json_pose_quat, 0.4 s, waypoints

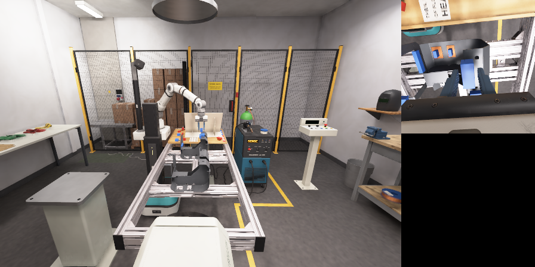R -309 -508 224, -1 -1 -100, 0 -100 1, 35. Base. Camera -1794 -531 638, 96 2 -30, 2 -100 0
{"arm": {"position": [-0.309, -0.508, 0.224], "rotation": [0.006, 1.000, 0.000, -0.004], "gripper": 0.035}, "base": [0.000, 0.000, 0.000]}

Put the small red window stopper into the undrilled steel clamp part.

{"arm": {"position": [-0.271, -0.503, 0.273], "rotation": [0.006, 1.000, 0.020, -0.003]}}
